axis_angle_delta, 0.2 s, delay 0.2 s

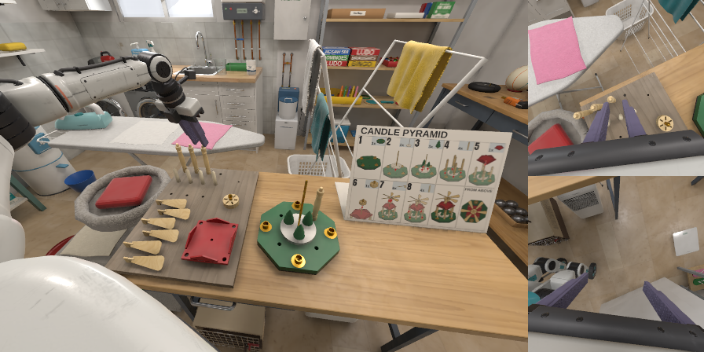R 222 -458 133, 0 0 -100, 1 -100 0, 128. L 542 552 179, 34 3 -94, 12 -99 1, 31. Base. Head 31 39. Camera 143 45 511, 66 40 -63, 52 -85 0

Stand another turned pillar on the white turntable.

right position: 0.0 0.0 0.0
left position: -0.1 1.2 -0.3; rotation: 0.89 -0.32 0.32 0.5
base: 0.0 0.0 0.0
head: -0.1 0.0
